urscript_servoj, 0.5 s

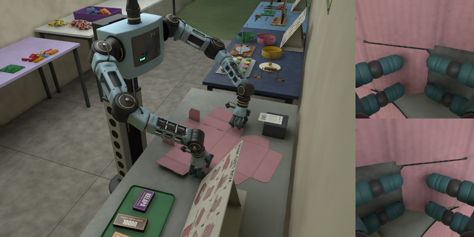R joints 59 29 -86 58 87 -59 -66, 536 -165 -2, 0 26 -97, -1 97 26, 21, tips 19 -19 109, 19 19 109, -19 19 109, -19 -19 109. L joints 57 35 -85 61 88 -59 -68, 530 203 -2, 0 -26 -97, -1 96 -26, 21, tips 19 19 109, 19 -19 109, -19 -19 109, -19 19 109. Torso joints 766. Base. Camera 1005 -967 919, -49 66 -57, 81 58 -3
servoj([1.0215, 0.5102, -1.5001, 1.0196, 1.5130, -1.0281, -1.1467]) # right
rq_move(206) # right
set_thumb([0.019, -0.019, 0.109]) # right
set_index([0.019, 0.019, 0.109]) # right
set_middle([-0.019, 0.019, 0.109]) # right
set_ring([-0.019, -0.019, 0.109]) # right
servoj([1.0017, 0.6039, -1.4779, 1.0617, 1.5322, -1.0293, -1.1817]) # left
rq_move(206) # left
set_thumb([0.019, 0.019, 0.109]) # left
set_index([0.019, -0.019, 0.109]) # left
set_middle([-0.019, -0.019, 0.109]) # left
set_ring([-0.019, 0.019, 0.109]) # left
set_torso([0.766])
set_base([0.000, 0.000, 0.0000])

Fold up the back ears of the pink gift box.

servoj([1.0390, 0.5144, -1.5003, 1.0685, 1.4922, -1.0443, -1.0925]) # right
rq_move(205) # right
set_thumb([0.019, -0.018, 0.109]) # right
servoj([1.0195, 0.6089, -1.4775, 1.1119, 1.5105, -1.0466, -1.1269]) # left
set_thumb([0.019, 0.018, 0.109]) # left
set_base([0.000, 0.000, -0.0001])
